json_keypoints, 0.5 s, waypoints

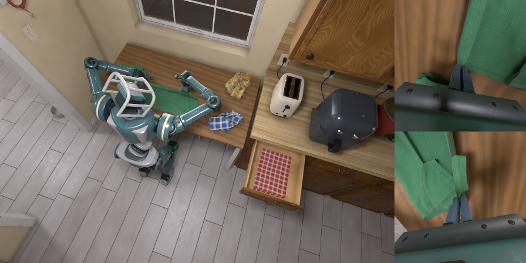R 453 -199 926, 14 1 -99, 99 -1 14, 5. L 467 163 856, 35 0 -94, -94 -1 -35, 3. Base. Camera -454 -548 2278, 41 11 -91, 31 -95 2
{"right": {"points": [436.1, -199.6, 1044.4, 440.7, -198.6, 923.9, 465.0, -198.7, 927.3]}, "left": {"points": [425.1, 162.9, 968.2, 456.6, 162.9, 851.8, 478.3, 163.0, 860.0]}, "base": [0.0, 0.0, 0.000]}

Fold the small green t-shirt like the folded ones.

{"right": {"points": [368.8, -198.5, 1029.7, 377.9, -197.8, 909.3, 403.9, -198.0, 914.1]}, "left": {"points": [386.8, 161.5, 956.7, 435.9, 162.4, 846.8, 453.4, 162.5, 856.4]}, "base": [-0.1, 0.0, 0.000]}
